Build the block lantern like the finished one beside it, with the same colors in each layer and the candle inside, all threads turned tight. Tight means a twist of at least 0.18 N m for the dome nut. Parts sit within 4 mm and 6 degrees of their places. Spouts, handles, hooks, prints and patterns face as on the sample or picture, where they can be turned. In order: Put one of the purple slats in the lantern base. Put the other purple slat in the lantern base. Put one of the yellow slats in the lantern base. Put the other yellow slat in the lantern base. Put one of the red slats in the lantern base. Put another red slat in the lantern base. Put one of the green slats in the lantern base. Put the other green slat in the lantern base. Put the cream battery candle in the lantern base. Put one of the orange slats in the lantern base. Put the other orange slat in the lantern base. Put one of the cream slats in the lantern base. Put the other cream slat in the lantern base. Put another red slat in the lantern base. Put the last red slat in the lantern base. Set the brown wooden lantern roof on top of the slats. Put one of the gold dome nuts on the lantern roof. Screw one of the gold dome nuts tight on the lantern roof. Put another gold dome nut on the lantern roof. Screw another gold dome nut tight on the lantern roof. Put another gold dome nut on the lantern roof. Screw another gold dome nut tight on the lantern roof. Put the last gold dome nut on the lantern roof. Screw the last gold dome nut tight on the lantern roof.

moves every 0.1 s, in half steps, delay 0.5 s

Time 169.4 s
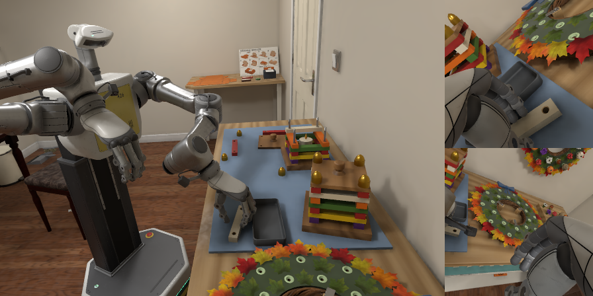C525 R441577389500600500579500439030t515528634i525573635m507574635r489574632e338533376 L497632409500600500403500525031t515472634i525426636m506425636r488425631e480579506

Li501500500
L501496502
hold
hold
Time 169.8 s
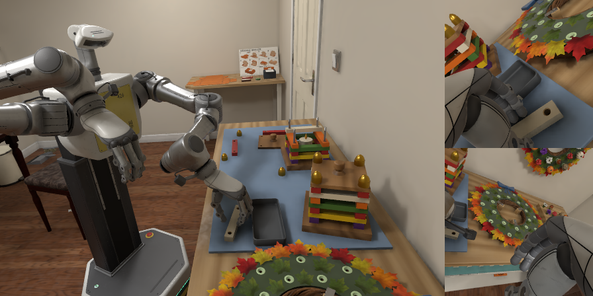C525 R441577389500600500579500439030t515528634i525573635m507574635r489574632e338533376 L496632410500600500403500525031t515472634i524426635m507426635r488425631e480579506

L497498503500502500500t500501500m500499500r500499500
L497500503500504500500
L497508503500504500500
L499516503t500498500m500501500r500502500
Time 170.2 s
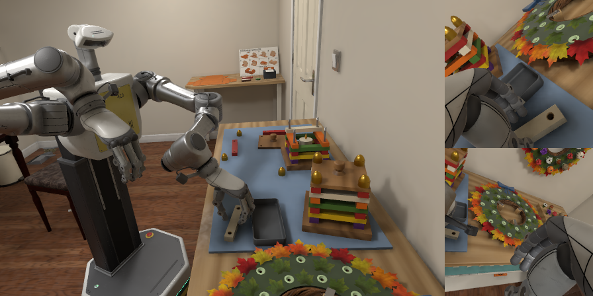C525 R441577389500600500579500439030t515528634i525573635m507574635r489574632e338533376 L497630409500600500403500525031t515472634i525426635m507426635r488425631e480578506

L499518503t501495500i500503500m499504500r500505500
L499514503r500505500
L499508503t501496500i500504500m500504500r500505500
Lt501497500i500504500m500504500r500505500
L499498504t500499500m500504500r500505500
